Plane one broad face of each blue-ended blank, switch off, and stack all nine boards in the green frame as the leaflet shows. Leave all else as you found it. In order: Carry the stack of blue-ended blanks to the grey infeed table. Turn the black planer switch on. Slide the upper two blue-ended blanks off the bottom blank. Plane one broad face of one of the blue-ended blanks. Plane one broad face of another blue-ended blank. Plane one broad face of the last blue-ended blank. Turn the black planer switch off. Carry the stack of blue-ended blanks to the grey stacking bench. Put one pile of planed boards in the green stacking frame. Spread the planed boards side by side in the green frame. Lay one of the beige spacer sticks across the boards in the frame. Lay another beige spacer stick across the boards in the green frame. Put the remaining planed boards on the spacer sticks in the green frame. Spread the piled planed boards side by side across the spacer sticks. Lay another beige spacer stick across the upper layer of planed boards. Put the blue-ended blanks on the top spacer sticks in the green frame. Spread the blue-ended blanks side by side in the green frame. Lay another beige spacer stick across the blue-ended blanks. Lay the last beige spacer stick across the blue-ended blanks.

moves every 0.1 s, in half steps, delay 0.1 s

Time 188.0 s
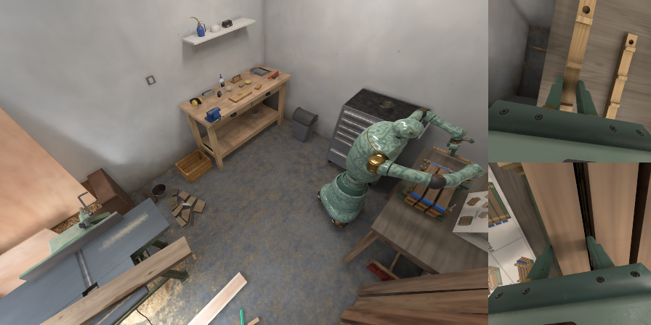C548 R833819442501600500431501573059e762762423 L909835531525593473427500432023e852777606

R470436480496482500500 L431430442
R449434464494474501500 L431428440
R432438452494468501500 L431428442
R429454450494464501500 L431428442
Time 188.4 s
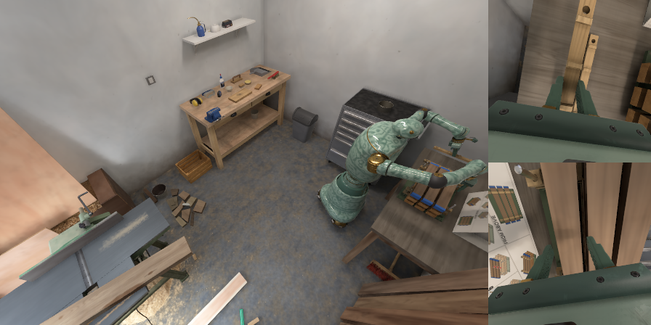C548 R826806437501600497422503563059e757754419 L895821520525593473427500432023e854776603

R438474457494464501500 L429432442500500500500
R444488461492462503500 L426440438e533484443
R444494459492460503500 L424450434e533478439
R440496455492460501500 L422464428498500500500
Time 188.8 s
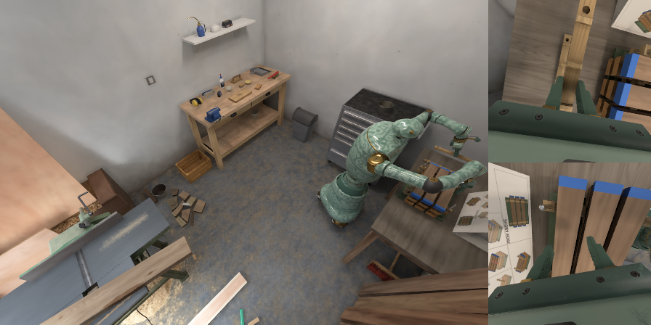C548 R813801428502600492408505539059e744752410 L880807507525593473427500431023e860774595

R436496453492460501500 L417480425
R432498452492460501500 L415492423
R434498452492460503500 L415498423
R434498452492460503500 L417502425
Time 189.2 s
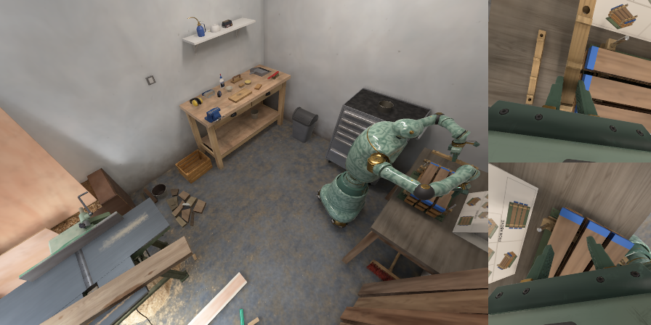C548 R798800416506599487400507507059e727757401 L861804490525593473427500431023e868769573

R436496453492460501500 L417502425
R434498454494462501500 L417502425
R434498454494462501500 L417500423
R434498454492460501500 L417502423
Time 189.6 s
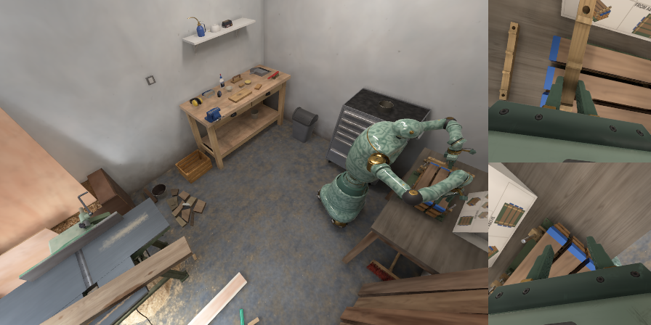C548 R786800407509598484402506482059e715760397 L846804476525593474427500431023e869765556

R434498454492460501500 L417502425
R434496454492460503500 L417500425
R436496453492460503500 L417500425
R436496453492460501500 L415502425
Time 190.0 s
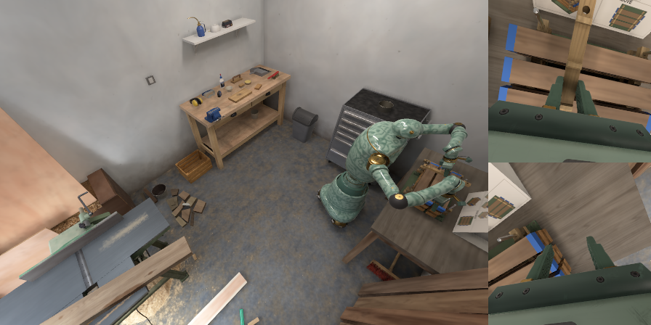C548 R771799396514597481413503451059e695768396 L827805458526593474428501431023e862758527

R438498457492462501500 L417502425
R449498464494470501500 L417500425
R464498475496478500500 L417500425
R481498488498488500500 L417502425
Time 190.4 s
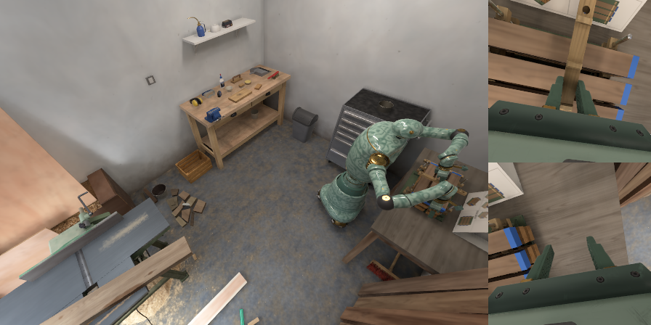C548 R761799389518596481425501434059e685772397 L812806444526593474428501431023e852756512

L422502428
L437500441
L458500459
L480498480
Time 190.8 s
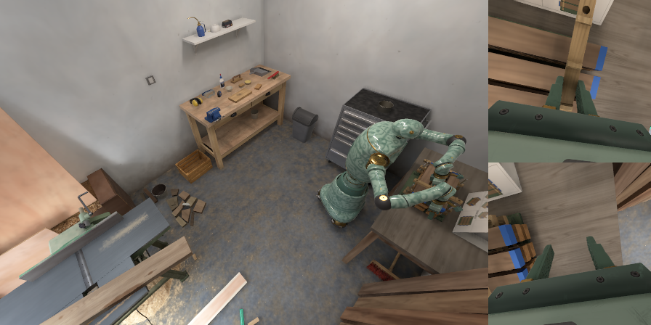C548 R760799388519596481427501432059e682773398 L796807430527593474428501431023e835756495

L494498495
hold
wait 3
R502500502 L502500502
hold
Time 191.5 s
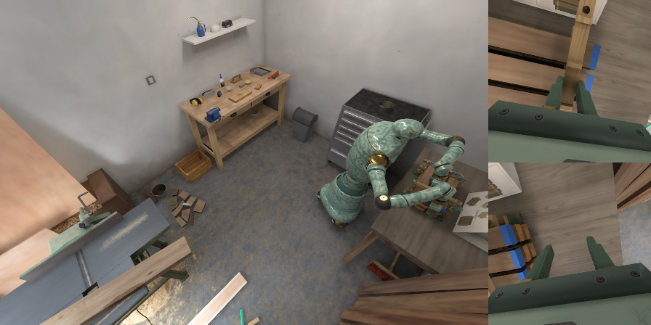C548 R760799388519596481427501432059e682773398 L795807429526593473427500431023e835756494

hold
hold
L500510500
L500522500
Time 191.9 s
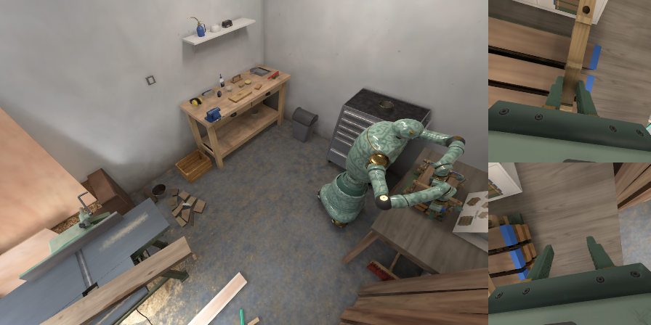C548 R760799388519596481427501432059e682773398 L796807429526593473427500431023e835756494

L498530500
L498530500
L500532500502500502500
L500532500
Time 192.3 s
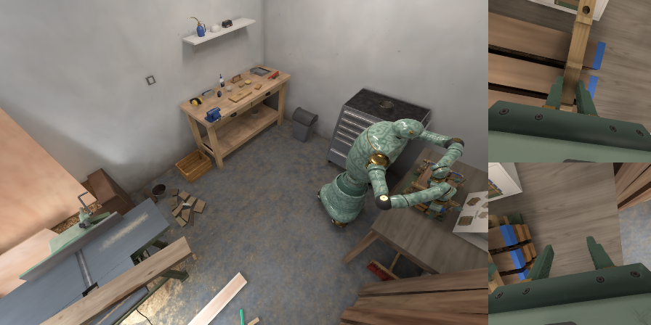C548 R760799388519596481427501432059e682773398 L796814429526593473427501431023e835761493

L500526502500500500500
L500516502
hold
hold
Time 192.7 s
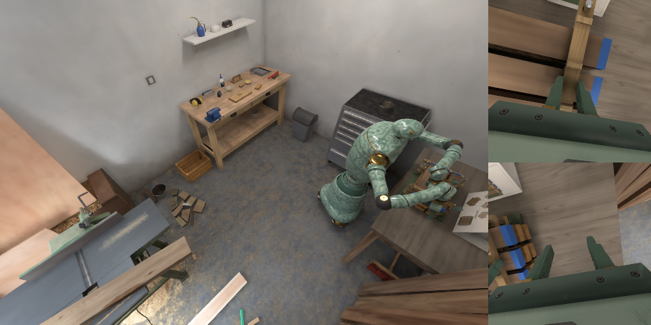C548 R760799388519596481427501432059e682773398 L796818429526593474427501431023e836763493

hold
L498500500500500500523
hold
hold
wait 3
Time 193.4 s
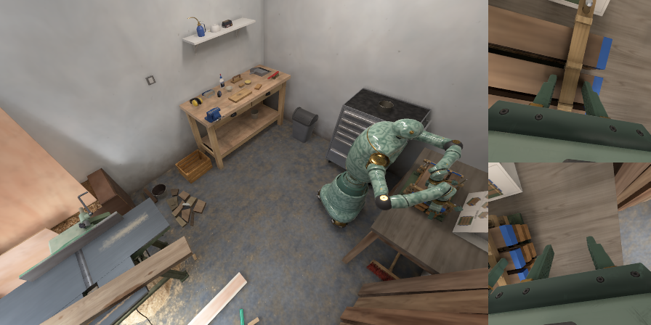C548 R760799388519596481427501432059e682773398 L795818429526593474427501431046e835763493

L500488502
L500468502
L502448502
L504432504
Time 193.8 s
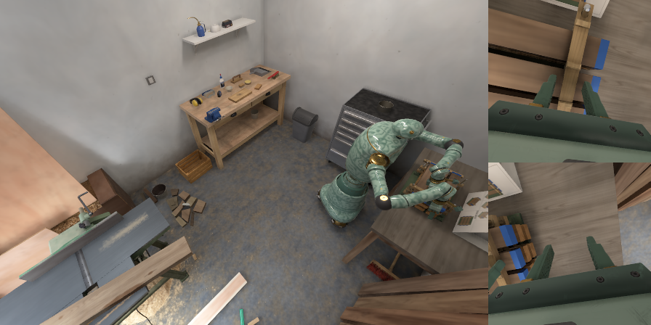C548 R760799388519596481427501432059e682773398 L796813429526593474427501431046e835760494

L520438518
L546456540
L567478560e567496558
L581492573e576504572
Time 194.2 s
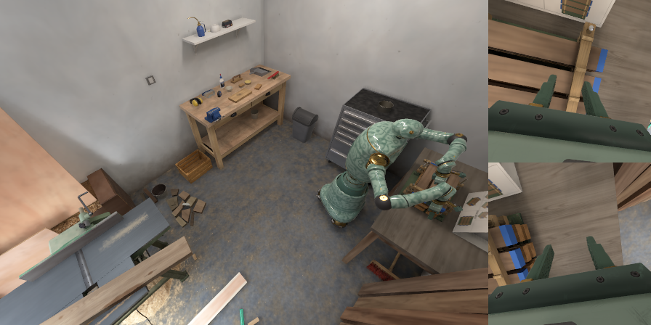C548 R760799388519596481427501432059e682773398 L804803436526593473427500431046e843754502

L587500579
L587502579
L587504579
L585504579
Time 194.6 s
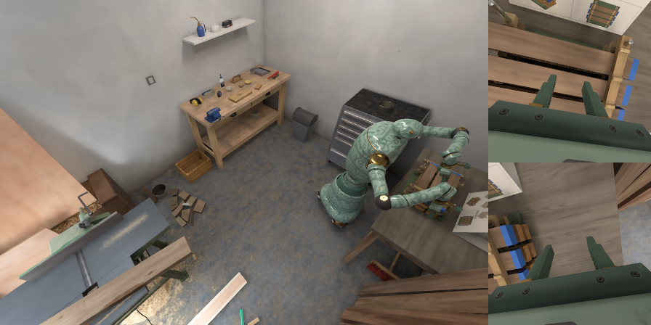C548 R760799388519596481427501432059e682773398 L819803449525593473427500431046e855755515

L587504581
L587502579
L587502579
L587502579
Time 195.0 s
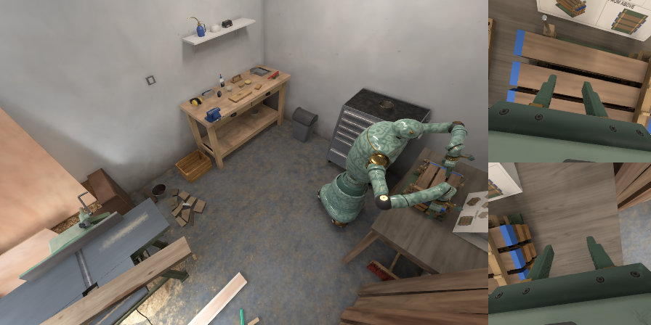C548 R760799388519596481427501432059e682773398 L840803467525593473427500432046e867761542

L587504579
L585506577
L583518577
L581530575
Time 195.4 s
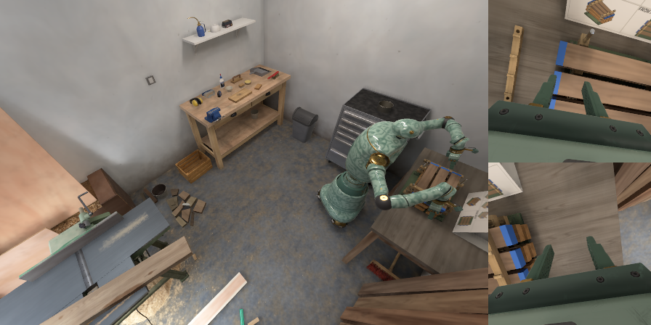C548 R760799388519596481427501432059e682773398 L857805483524593473427499432046e869768566

L576546570
L570562562
L563572559
L561576557
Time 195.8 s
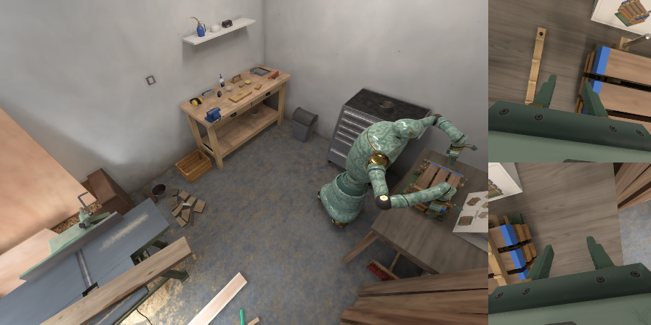C548 R760799388519596481427501432059e682773398 L872818497524593473427499432046e865777584

L561576557500500498500
L561576557
L552566550
L539550537
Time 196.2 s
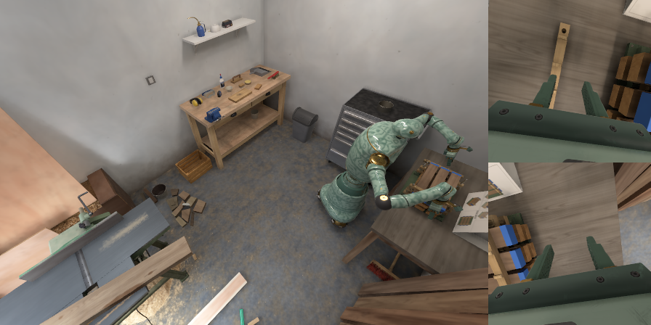C548 R760799388519596481427501432059e682773398 L883832507524593473427500432046e861779593

L524530522
L511512511
hold
hold
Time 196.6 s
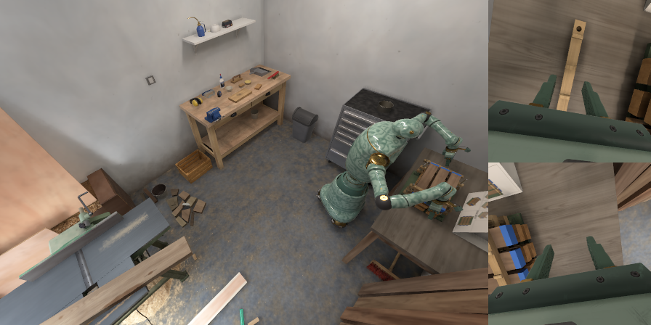C548 R760799388519596481427501432059e682773398 L888837511525593473427500432046e858780598

hold
hold
hold
L498498498
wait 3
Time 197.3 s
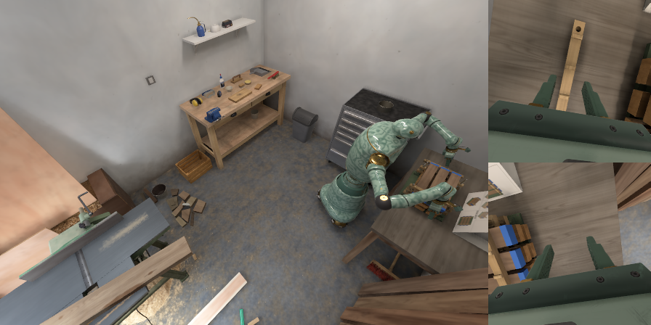C548 R760799388519596481427501432059e682773398 L888837511525593473427500432046e858780597

L498516500
L498534500
L498552502
L500556502
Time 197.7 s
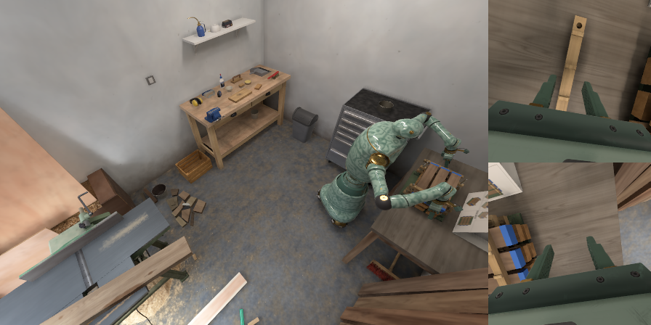C548 R760799388519596481427501432059e682773398 L888844511525593473427500432046e859781597

L500548502
L498534502
L498520500
L500512500
